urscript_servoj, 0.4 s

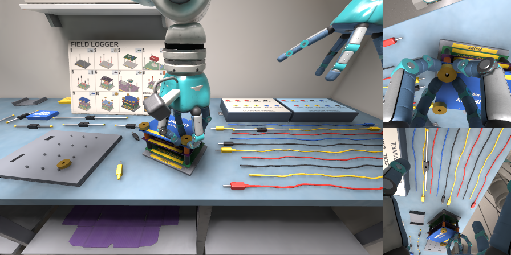R joints 75 70 -67 98 -78 85 78, 472 -300 205, -2 15 -99, -82 56 10, 116, tips 0 -65 123, 96 0 109, 0 65 123, -96 0 109. L joints 93 25 -92 101 -89 71 -149, 368 11 102, 0 1 -100, -47 88 1, 24, tips 0 19 122, 19 0 122, 0 -19 121, -19 0 122. Torso joints 504. Base. Head 0 34. Camera 165 0 266, 82 0 -57, 0 -100 0
servoj([1.3153, 1.2194, -1.1632, 1.7088, -1.3612, 1.4845, 1.3658]) # right
rq_move(21) # right
set_thumb([0.000, -0.065, 0.123]) # right
set_index([0.096, 0.000, 0.109]) # right
set_middle([0.000, 0.065, 0.123]) # right
set_ring([-0.096, 0.000, 0.109]) # right
servoj([1.6275, 0.4340, -1.6011, 1.7636, -1.5495, 1.2448, -2.5926]) # left
rq_move(206) # left
set_thumb([0.000, 0.019, 0.122]) # left
set_index([0.019, 0.000, 0.122]) # left
set_middle([0.000, -0.019, 0.121]) # left
set_ring([-0.019, 0.000, 0.122]) # left
set_torso([0.504])
set_base([0.000, 0.000, 0.0000])
set_head([0.0022, 0.6002])

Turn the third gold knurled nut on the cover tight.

servoj([1.3232, 1.2222, -1.1599, 1.7083, -1.3551, 1.4927, 1.3663]) # right
set_index([0.096, 0.000, 0.108]) # right
set_middle([0.000, 0.064, 0.123]) # right
set_ring([-0.096, 0.000, 0.108]) # right
servoj([1.6537, 0.4364, -1.6129, 1.7669, -1.5264, 1.2336, -1.6926]) # left
rq_move(198) # left
set_thumb([0.000, 0.021, 0.123]) # left
set_index([0.021, 0.000, 0.123]) # left
set_middle([0.000, -0.021, 0.122]) # left
set_ring([-0.021, 0.000, 0.123]) # left
set_torso([0.500])
set_base([0.000, 0.000, -0.0004])
